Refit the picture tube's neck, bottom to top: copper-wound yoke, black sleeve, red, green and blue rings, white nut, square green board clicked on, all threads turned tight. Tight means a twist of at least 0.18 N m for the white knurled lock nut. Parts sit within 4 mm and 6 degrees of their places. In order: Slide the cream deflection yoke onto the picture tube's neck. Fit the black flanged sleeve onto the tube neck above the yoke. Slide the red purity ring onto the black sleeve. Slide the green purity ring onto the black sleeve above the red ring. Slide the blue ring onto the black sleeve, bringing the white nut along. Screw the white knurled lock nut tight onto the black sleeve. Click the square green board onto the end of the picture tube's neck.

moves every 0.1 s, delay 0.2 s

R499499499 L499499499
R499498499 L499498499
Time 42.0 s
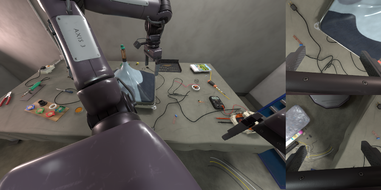C547 R558559262500600500459500591110e557481181 L513577379500600500459500591110e454497332 E566547

R500495498e500496501 L500495499e501496501
R500491498e501491501 L500490498e501491501
R499487498e501486502 L499485498e501486501
R499483498e501482502 L499482498e501483501
R499479499e500480502 L499479499e502480501
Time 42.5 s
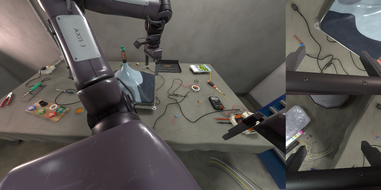C547 R558559262500600500459500591110e557482181 L513576379500600500459500591110e454497332 E566547

R499476499e498479501 L500476499e502479500
R500475499e497479501 L500475499e502479500
R500477498e498479501 L499476499e502479500
R499479498e500480502 L499478498e502480500
R499480499e500481502 L500479498e501480501
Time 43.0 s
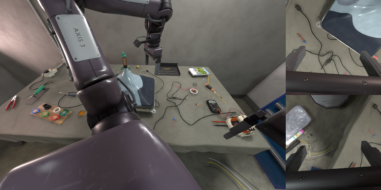C547 R558557262500600500459500591110e556482181 L513575379500600500459500591110e454497332 E566547

R500481499e501481502 L500481498e501481501
R500481498e500481502 L499480499e501481501
R499481498e500481501 L499480499e501481501
R499481498e501481502 L500480498e501481502
R499480499e500480502 L499479498e501480501
